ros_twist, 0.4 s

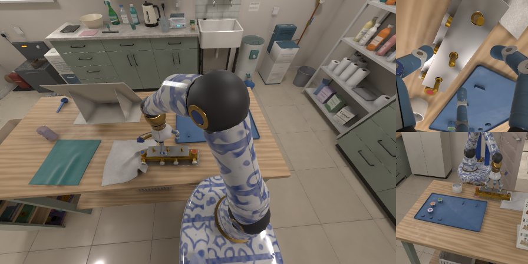R 380 275 992, 0 -1 -100, 100 -3 0, 91, tips 0 -54 147, 46 27 147, -46 26 146. Base. Head -4 54. Camera 13 146 1588, 59 -4 -81, -7 -100 0

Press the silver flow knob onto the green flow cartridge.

twist: {linear: {x: 0.040, y: -0.107, z: 0.048}, angular: {x: 0.00, y: 0.00, z: 0.00}}
gripper: {position: 0.058}
thumb: {thumb_x: 0.000, thumb_y: 0.030, thumb_z: 0.000}
index: {index_x: -0.023, index_y: -0.014, index_z: 0.000}
middle: {middle_x: 0.024, middle_y: -0.014, middle_z: 0.000}
cmd_vel: {linear: {x: 0.000, y: 0.000}, angular: {z: 0.000}}
head: {pan: 0.00, tilt: 0.00}
